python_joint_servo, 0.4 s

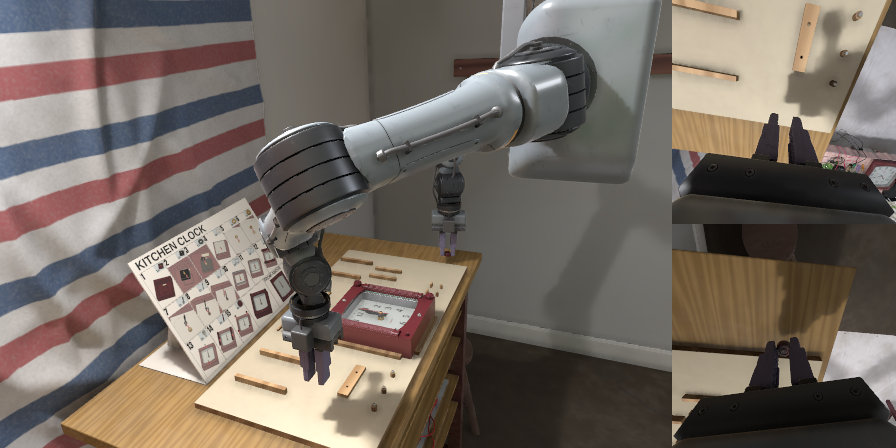R joints 66 71 -115 107 -44 -20 14, 303 -402 42, 1 0 -100, -97 -26 -1, 19. L joints 81 59 -117 111 -59 -16 -132, 367 320 115, 0 0 -100, -100 1 0, 18. Torso joints 730. Base. Camera -9 960 697, 41 -83 -37, -90 -42 -6
right.servo_j([1.152, 1.237, -2.014, 1.862, -0.773, -0.350, 0.247])
right.gripper.move(0.019)
left.servo_j([1.415, 1.035, -2.039, 1.944, -1.030, -0.282, -2.303])
left.gripper.move(0.018)
torso.move(0.730)
base.move(0.000, 0.000, 0.000)

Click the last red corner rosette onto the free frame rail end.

right.servo_j([1.268, 1.182, -1.998, 2.094, -0.978, -0.437, 0.353])
right.gripper.move(0.000)
left.servo_j([1.416, 1.036, -2.039, 1.944, -1.031, -0.282, -2.303])
